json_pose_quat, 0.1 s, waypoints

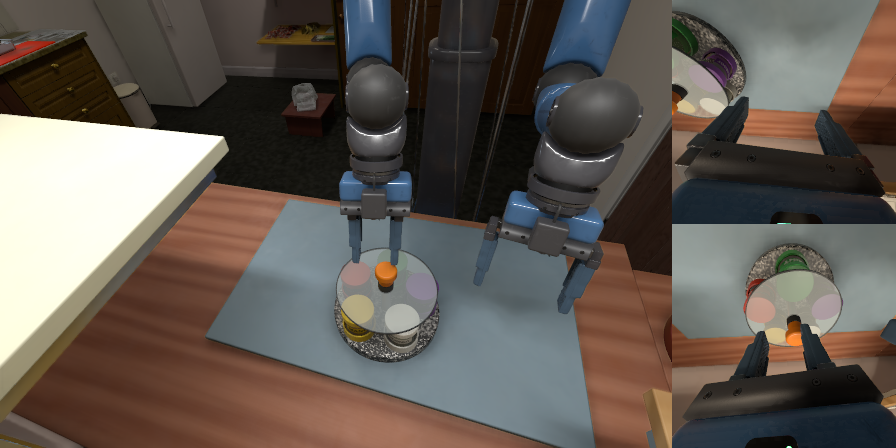R 606 -68 149, 34 6 -94, -18 98 0, 46. L 612 134 144, 34 -6 -94, 16 99 -1, 94. Base. Camera 920 15 553, -64 -29 -72, -31 94 -10
{"right": {"position": [0.606, -0.068, 0.149], "rotation": [0.173, -0.087, 0.981, 0.015], "gripper": 0.046}, "left": {"position": [0.612, 0.134, 0.144], "rotation": [0.173, 0.077, 0.982, -0.016], "gripper": 0.094}, "base": [0.000, 0.000, 0.000]}

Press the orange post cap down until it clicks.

{"right": {"position": [0.574, -0.107, 0.154], "rotation": [0.172, -0.097, 0.980, 0.019]}, "left": {"position": [0.611, 0.133, 0.145]}, "base": [0.000, 0.000, -0.001]}
